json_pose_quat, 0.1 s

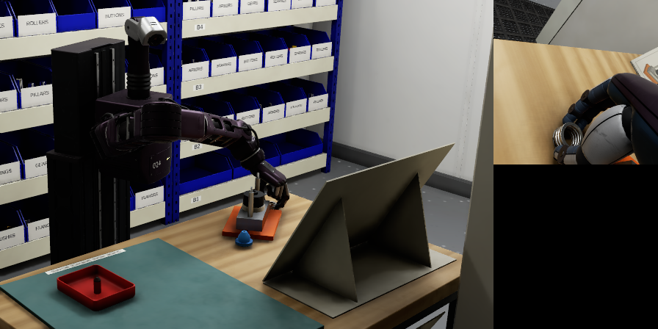R 474 -55 15, 0 0 -100, 97 25 0, 20, tips 13 20 105, 20 52 106, 5 53 105, -8 34 51, -17 34 47. Base. Camera 1176 -1876 759, -37 87 -31, 91 40 4
{"arm": {"position": [0.474, -0.055, 0.015], "rotation": [0.000, -0.614, -0.789, -0.001], "gripper": 0.020, "thumb": [0.013, 0.020, 0.105], "index": [0.020, 0.052, 0.106], "middle": [0.005, 0.053, 0.105], "ring": [-0.008, 0.034, 0.051], "little": [-0.017, 0.034, 0.047]}, "base": [0.000, 0.000, 0.000]}

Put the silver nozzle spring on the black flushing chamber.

{"arm": {"position": [0.474, -0.055, 0.041], "gripper": 0.005, "thumb": [0.014, 0.033, 0.102], "index": [0.019, 0.046, 0.103], "middle": [0.005, 0.047, 0.102], "ring": [-0.009, 0.034, 0.049], "little": [-0.017, 0.034, 0.045]}}
